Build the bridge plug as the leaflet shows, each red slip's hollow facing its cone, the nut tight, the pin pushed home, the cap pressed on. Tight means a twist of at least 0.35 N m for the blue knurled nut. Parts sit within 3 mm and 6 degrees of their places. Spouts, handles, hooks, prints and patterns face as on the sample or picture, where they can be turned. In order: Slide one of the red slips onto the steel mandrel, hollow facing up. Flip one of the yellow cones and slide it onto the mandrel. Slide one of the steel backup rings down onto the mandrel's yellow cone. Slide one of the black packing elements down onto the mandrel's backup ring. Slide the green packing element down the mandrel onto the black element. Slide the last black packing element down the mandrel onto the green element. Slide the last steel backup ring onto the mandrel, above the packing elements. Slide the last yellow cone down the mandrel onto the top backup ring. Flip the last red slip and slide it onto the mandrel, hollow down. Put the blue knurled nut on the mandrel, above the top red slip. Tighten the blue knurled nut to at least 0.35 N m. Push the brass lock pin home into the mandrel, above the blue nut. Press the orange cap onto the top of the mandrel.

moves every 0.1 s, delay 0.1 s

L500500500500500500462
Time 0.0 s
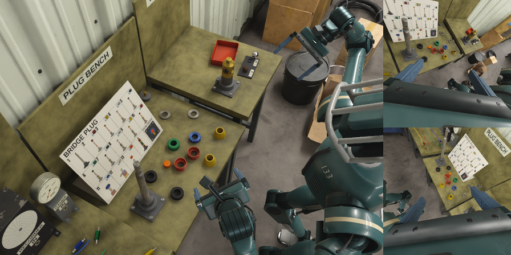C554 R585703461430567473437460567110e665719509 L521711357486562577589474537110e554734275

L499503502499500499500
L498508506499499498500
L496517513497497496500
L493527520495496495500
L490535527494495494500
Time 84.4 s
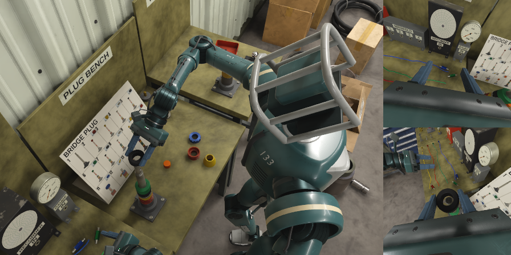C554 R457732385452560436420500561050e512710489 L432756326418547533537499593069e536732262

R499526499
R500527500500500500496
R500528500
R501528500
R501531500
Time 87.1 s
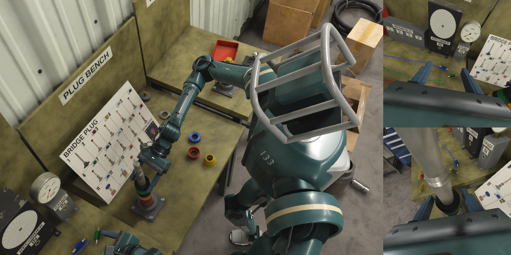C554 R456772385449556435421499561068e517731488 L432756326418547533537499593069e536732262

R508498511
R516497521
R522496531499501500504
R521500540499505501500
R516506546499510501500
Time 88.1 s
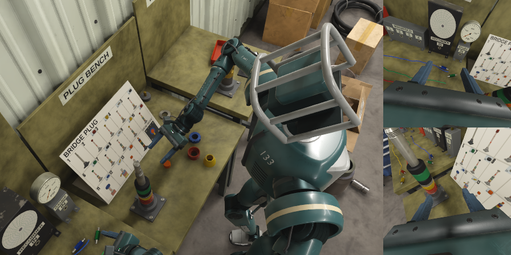C554 R468780426428552454445498584072e550727508 L432756326418547533537499593069e536732262

R502518556500519502500
R503519556499520503500
R504519556499520503500
R504519556499520502500
R503519557499520502500
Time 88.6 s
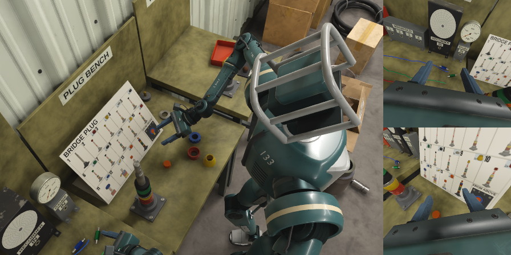C554 R470790455415549481477497597072e561723512 L432756326418547533537499593069e536732262

R504519556499519502500
R505519556499519502500e510502500
R506520556499520502500
R506520555499520501500
R505519552500519501500
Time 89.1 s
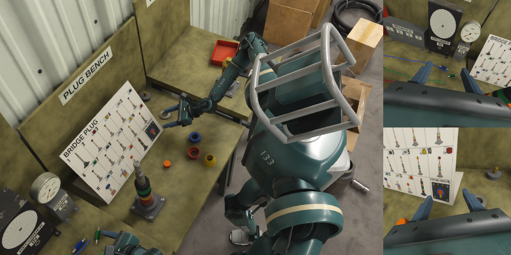C554 R472800485412546511512499599072e565724512 L432756326418547533537499593069e536732262

R504521546500517501500
R499525536500513500500
R493528525500508500500
R491523514500504500500
R494515506
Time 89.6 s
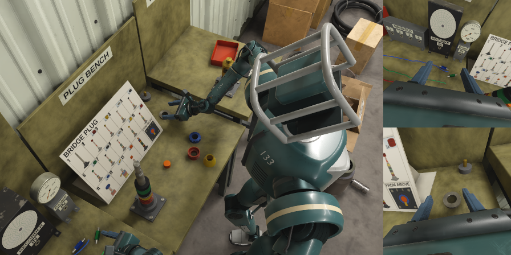C554 R471813502416546528532500595072e566734508 L432756326418547533537499593069e536732262

R496507502
hold
R499501500
hold
hold
hold
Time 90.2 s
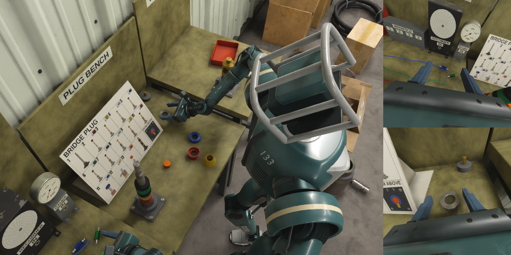C554 R470814502416546529532500595072e566736507 L432756326418547533537499593069e536732262

hold
R499504501500500500493
R497507502
R495511503
R494511503
R494511502
R495508502
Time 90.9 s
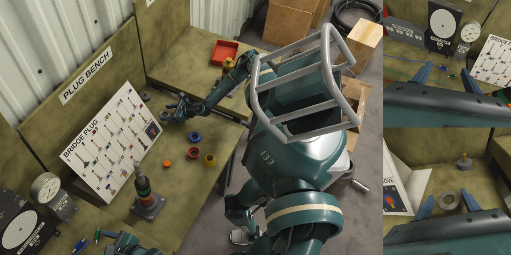C554 R468819504416546529532500595065e565741504 L432756326418547533537499593069e536732262

R497505501
hold
hold
R501500500499500500486
hold
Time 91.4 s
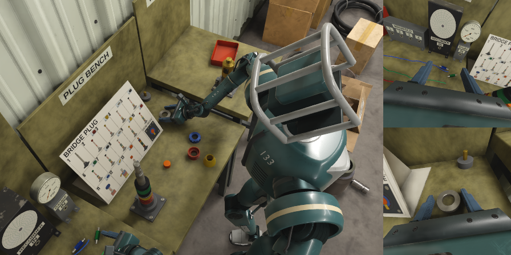C554 R467821504416546528532500595063e564742503 L432756326418547533537499593069e536732262

hold
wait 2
R499500500500500500494
hold
R500500500
hold
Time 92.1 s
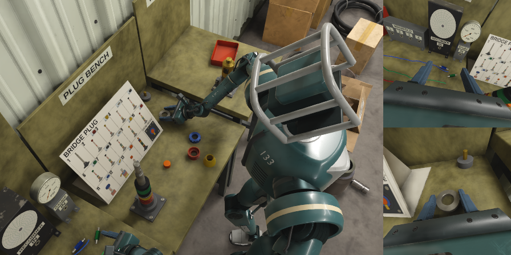C554 R467821504416546528532501595054e564742503 L432756326418547533537499593069e536732262

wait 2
R500494500
R500487500
R500475500
R500465499501499500500
R501457493501494499500
